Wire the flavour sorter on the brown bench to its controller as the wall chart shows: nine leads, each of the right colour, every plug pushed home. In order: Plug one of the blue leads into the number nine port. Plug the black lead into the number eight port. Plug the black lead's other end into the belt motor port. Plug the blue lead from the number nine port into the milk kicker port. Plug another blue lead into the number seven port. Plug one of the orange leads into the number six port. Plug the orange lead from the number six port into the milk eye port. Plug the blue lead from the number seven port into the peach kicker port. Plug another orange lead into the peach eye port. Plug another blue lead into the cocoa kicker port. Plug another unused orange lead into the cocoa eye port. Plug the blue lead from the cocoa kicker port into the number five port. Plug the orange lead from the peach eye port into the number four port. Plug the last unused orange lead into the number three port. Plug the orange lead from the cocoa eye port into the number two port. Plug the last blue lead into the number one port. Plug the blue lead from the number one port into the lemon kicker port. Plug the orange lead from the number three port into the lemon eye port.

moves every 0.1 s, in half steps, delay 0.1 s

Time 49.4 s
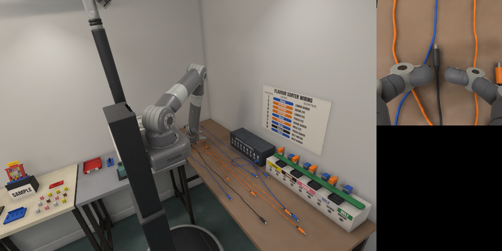C527 R472710589485578561590485540013t500481658i530624657m500517660r470624657e500561528

R495522509492502498500t500501500
R497514503t500502500i500499501m500497499r500499502
R502506501499502498500i500501500m500498500r500501500
R510502503501510498500t500502499i500499501m500497498r500499502
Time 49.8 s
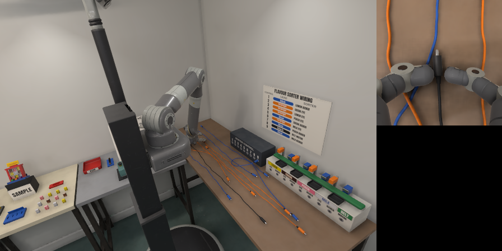C527 R471715592486580558591487540012t500481658i530624657m500516660r470625657e497564531

R515500506502520501500t500501500i500501500m500499500r500499500
R519500505502524501500t500502499i500498502m500497499r500499501
R522500504502524501500t500504499i500494505m500494498r500494505e481500509
R521498506504524499500t500499500i500499500m500501501r500501499e481502509
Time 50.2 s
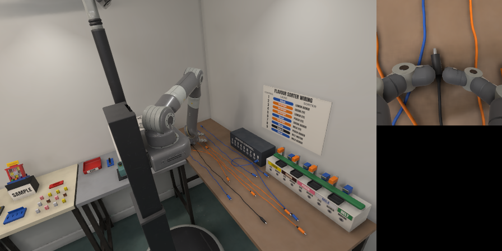C527 R474715593493580560595487529007t500483657i530625657m500514659r470624658e495565532

R519498507506524500500t500499501i500504496e485506508
R519500507508524500500t500499501i500503497e490510507
R517502505510520501500i500503497
R510504501519510499500i500503497
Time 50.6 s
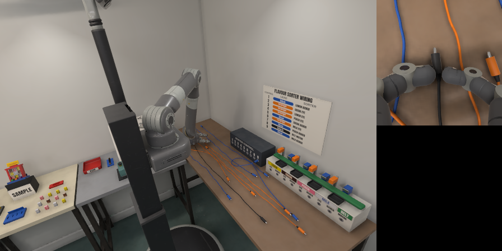C527 R479715595504577563599486510007t500483658i530619662m500514660r470624657e492566533

R504506499526502497500t500505500i500507494m500496500
R501504498519498497500i500508493
R499502498t500505500m500495500
R499502498502500501500t500501499i500504497m500497498r500499501
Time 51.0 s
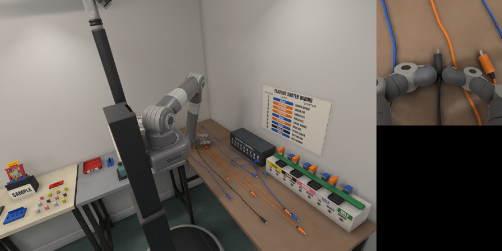C527 R480716595507568573599484505005t500485658i530621661m500514661r470625657e497573533

Rt500503497i500499500m500493495r500495504
Rt500505496i500495504m500489493r500493506
Rt500506496i500492506r500492506
Rt500507496i500492506m500489494r500492506
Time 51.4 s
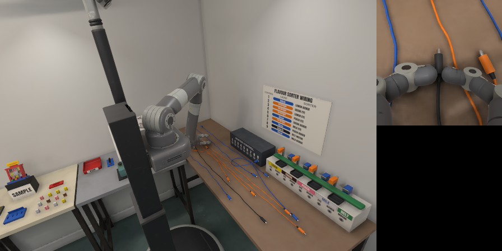C527 R480716595507567574599484504005t500485658i530620660m500513660r470621660e497574532

Ri500492506r500492506
Ri500492505r500492505
Ri500492505r500492505
Ri500492505r500492505
